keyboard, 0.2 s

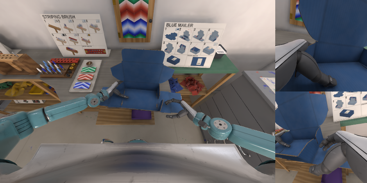R 171 491 196, -84 54 9, 10 0 99, 64, tips 15 7 124, 21 87 126, 4 86 125. L -70 518 345, 86 50 5, -5 19 -98, 87, tips 19 4 124, 21 -98 125, 4 -97 125. Base. Head 0 57. Camera 540, 0 84 54, 100 0 0

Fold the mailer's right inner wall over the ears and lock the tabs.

L> x3
